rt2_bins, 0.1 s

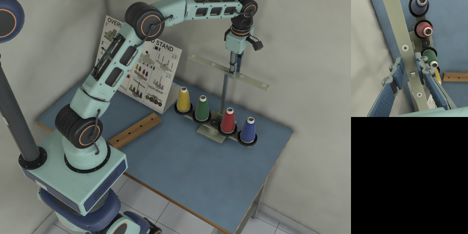R 599 -229 1070, 0 0 -100, -100 -1 0, 25. Base. Camera -438 -670 2083, 54 37 -75, 56 -83 -1

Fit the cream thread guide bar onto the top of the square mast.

0 128 128 126 128 128 128 225 128 128 128
